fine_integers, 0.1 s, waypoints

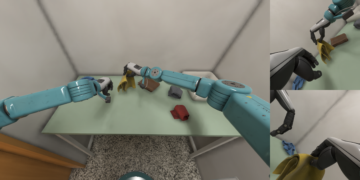R 668 8 982, 43 50 -75, 51 55 66, 3, tips 11 34 124, 22 50 126, 5 54 128. L 538 105 964, 26 -7 -96, -93 24 -26, 20, tips 15 -29 124, 21 -64 125, 4 -64 125. Base. Head -5 46. Camera 147 -7 1367, 69 -6 -72, -9 -100 0
66810,796,98154,9805,25569,9716,305,1119,3374,12395,2226,4985,12555,510,5373,12818,53790,10519,96361,-18105,23440,-3144,2012,1479,-2931,12403,2116,-6447,12521,428,-6439,12490,0,0,0,-876,8029

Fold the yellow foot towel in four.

70033,2759,97174,10098,25150,9879,0,1921,6703,10945,1801,2712,11427,508,3688,11836,53794,10537,96297,-18105,23446,-3154,2066,1459,-2857,12446,2135,-6504,12572,425,-6434,12493,-1,-3,0,-838,8037
